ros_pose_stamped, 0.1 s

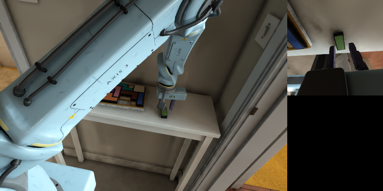R 487 -263 893, 0 0 -100, 14 -99 0, 32. Camera -17 -231 1351, 77 7 -64, 16 -98 9
pose: {position: {x: 0.4872, y: -0.2634, z: 0.8926}, orientation: {x: 0.997, y: 0.072, z: -0.001, w: 0.002}}
gripper: {position: 0.0323}

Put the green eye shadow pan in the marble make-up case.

pose: {position: {x: 0.4880, y: -0.2628, z: 0.8806}, orientation: {x: 0.997, y: 0.072, z: -0.001, w: 0.002}}
